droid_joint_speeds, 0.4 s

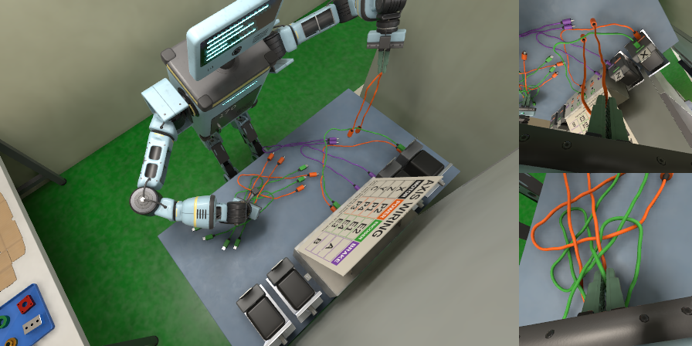R joints 96 55 -89 104 104 -69 -71, 434 -203 53, -20 43 -88, 91 41 0, 5. L joints 146 71 -84 98 108 -96 151, 473 393 433, 41 -26 -88, 83 50 24, 3. Torso joints 441. Base. Camera 807 -381 1198, -37 23 -90, 64 76 -7

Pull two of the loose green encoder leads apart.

[0.00, 0.00, 0.00, 0.00, 0.00, 0.00, 0.00, 1.00, 0.00, 0.00, 0.00, 0.00, 0.00, 0.00, 0.01, 1.00, 0.000, 0.000, 0.000, 0.000]
